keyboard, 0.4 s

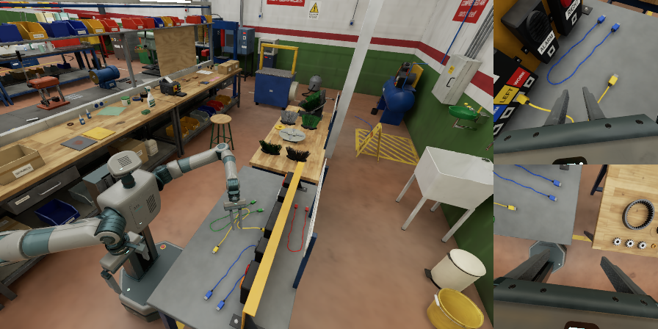R -390 846 431, 0 100 0, -37 0 -93, 128. L -4 1088 845, 13 87 -48, -97 0 -26, 36. Base. Camera 1210, 3 59 81, 100 -5 0

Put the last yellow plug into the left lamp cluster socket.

L> a37 f6 s16 e16
